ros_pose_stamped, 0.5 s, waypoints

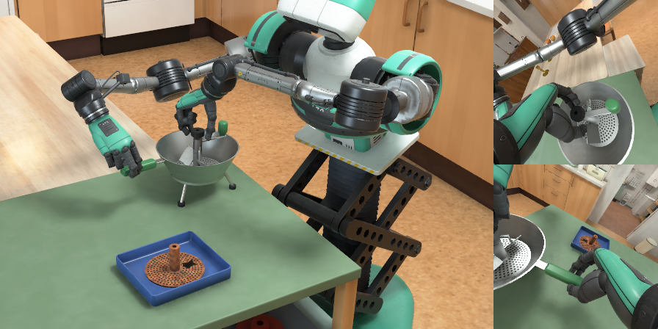R 599 -192 117, -26 5 -96, 17 99 0, 19, tips 14 28 124, 24 62 126, 6 62 126, -10 43 56, -22 42 51. L 414 -161 161, -1 1 -100, -16 99 2, 43, tips 15 -18 124, 24 -75 125, 6 -75 125, -10 -40 64, -22 -39 56. Base. Camera 1641 1143 1034, -65 -60 -47, -69 72 3
right_pose: {position: {x: 0.5990, y: -0.1922, z: 0.1173}, orientation: {x: -0.085, y: -0.987, z: -0.014, w: 0.134}}
right_gripper: {position: 0.0188}
right_thumb: {thumb_x: 0.0144, thumb_y: 0.0280, thumb_z: 0.1243}
right_index: {index_x: 0.0243, index_y: 0.0616, index_z: 0.1260}
right_middle: {middle_x: 0.0064, middle_y: 0.0620, middle_z: 0.1257}
right_ring: {ring_x: -0.0098, ring_y: 0.0430, ring_z: 0.0560}
right_little: {little_x: -0.0220, little_y: 0.0419, little_z: 0.0506}
left_pose: {position: {x: 0.4137, y: -0.1609, z: 0.1614}, orientation: {x: 0.079, y: -0.997, z: -0.007, w: 0.005}}
left_gripper: {position: 0.0427}
left_thumb: {thumb_x: 0.0148, thumb_y: -0.0176, thumb_z: 0.1243}
left_index: {index_x: 0.0241, index_y: -0.0753, index_z: 0.1254}
left_middle: {middle_x: 0.0058, middle_y: -0.0755, middle_z: 0.1253}
left_ring: {ring_x: -0.0098, ring_y: -0.0398, ring_z: 0.0637}
left_little: {little_x: -0.0220, little_y: -0.0394, little_z: 0.0556}
base: {forward: 0.0000, left: 0.0000, turn_left: 0.000}

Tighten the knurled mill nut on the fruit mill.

right_pose: {position: {x: 0.5989, y: -0.1922, z: 0.1173}, orientation: {x: -0.083, y: -0.987, z: -0.013, w: 0.134}}
right_gripper: {position: 0.0039}
right_thumb: {thumb_x: 0.0153, thumb_y: 0.0483, thumb_z: 0.1181}
right_index: {index_x: 0.0222, index_y: 0.0497, index_z: 0.1221}
right_middle: {middle_x: 0.0058, middle_y: 0.0547, middle_z: 0.1226}
right_ring: {ring_x: -0.0100, ring_y: 0.0424, ring_z: 0.0558}
right_little: {little_x: -0.0217, little_y: 0.0419, little_z: 0.0505}
left_pose: {position: {x: 0.4117, y: -0.1606, z: 0.1610}, orientation: {x: 0.545, y: -0.839, z: -0.007, w: 0.004}}
left_gripper: {position: 0.0396}
left_thumb: {thumb_x: 0.0148, thumb_y: -0.0209, thumb_z: 0.1243}
left_index: {index_x: 0.0241, index_y: -0.0723, index_z: 0.1254}
left_middle: {middle_x: 0.0058, middle_y: -0.0730, middle_z: 0.1253}
left_ring: {ring_x: -0.0099, ring_y: -0.0402, ring_z: 0.0654}
left_little: {little_x: -0.0208, little_y: -0.0395, little_z: 0.0590}
base: {forward: 0.0000, left: 0.0001, turn_left: 0.001}
